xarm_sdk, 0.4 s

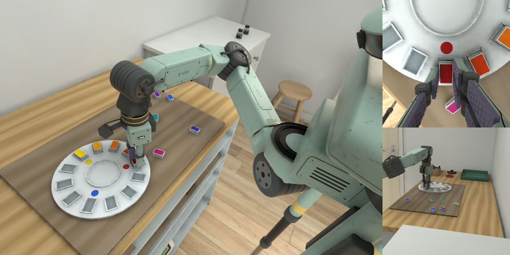R 573 148 45, 0 0 -100, 87 -50 0, 19. Base. Camera 274 431 543, 34 -66 -67, -82 -55 12
arm.set_servo_cartesian([572.8, 147.9, 44.6, 179.9, 0.1, 60.1])
arm.set_gripper_position(137)
base.move(0.0, 0.0, 0.0)

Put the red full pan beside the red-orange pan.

arm.set_servo_cartesian([572.9, 147.9, 42.0, 180.0, 0.1, 60.1])
arm.set_gripper_position(95)
